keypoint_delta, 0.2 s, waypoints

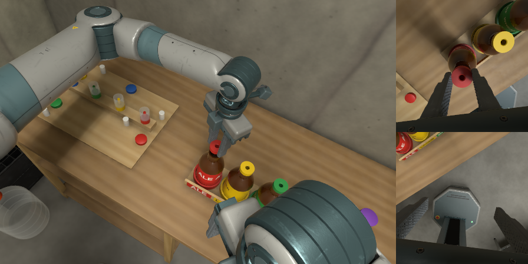R 100 460 41, 0 100 0, 37 0 -93, 128. L 118 633 374, 0 100 0, 51 0 -86, 38. Base. Camera 848, 9 83 55, 99 -10 0

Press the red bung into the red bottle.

L500507500481500532519500468 B500500500
